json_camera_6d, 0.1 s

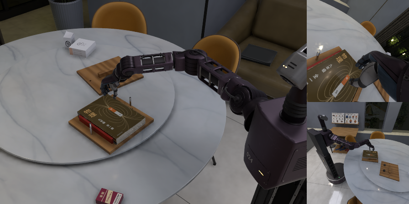R -190 -32 1391, -2 77 63, -86 -33 38, 37, tips 13 15 105, 17 64 105, 4 64 105, -10 64 102, -23 66 92. Base. Camera 1020, 2 -77 -63
{"arm": {"position": [-0.190, -0.032, 1.391], "rotation": [-0.507, 0.541, -0.671, -0.862, -0.332, 0.383], "gripper": 0.037, "thumb": [0.013, 0.015, 0.105], "index": [0.017, 0.064, 0.105], "middle": [0.004, 0.064, 0.105], "ring": [-0.010, 0.064, 0.102], "little": [-0.023, 0.066, 0.092]}, "base": [0.000, 0.000, 0.000]}

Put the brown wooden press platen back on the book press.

{"arm": {"position": [-0.190, -0.032, 1.393], "rotation": [-0.506, 0.539, -0.673, -0.862, -0.331, 0.384], "gripper": 0.037, "thumb": [0.013, 0.014, 0.105], "index": [0.017, 0.064, 0.105], "middle": [0.004, 0.064, 0.105], "ring": [-0.010, 0.064, 0.102], "little": [-0.023, 0.066, 0.092]}, "base": [-0.007, -0.024, -0.003]}
